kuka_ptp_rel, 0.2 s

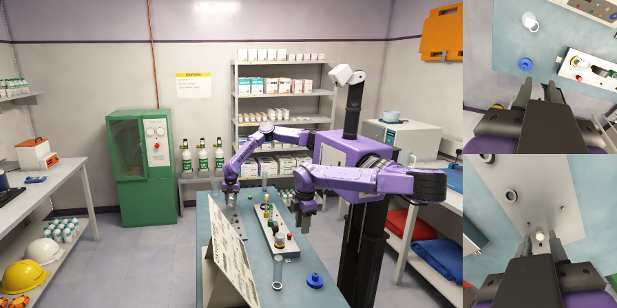R joints 98 49 57 88 -62 -75 -12, 540 -299 41, 0 0 -100, 93 -37 0, 36. L joints 137 67 47 127 -46 -98 82, 401 260 214, 0 0 -100, 0 -100 0, 32. Torso joints 825. Base. Camera 850 1047 792, -22 -92 -32, -97 23 -1

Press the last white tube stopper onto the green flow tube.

R: PTP_REL {A1 -0.32, A2 -0.30, A3 -0.24, A4 -0.32, A5 -0.23, A6 0.62, A7 -0.20}
L: PTP_REL {A1 0.08, A2 0.13, A3 -0.03, A4 0.11, A5 -0.02, A6 -0.06, A7 0.05}
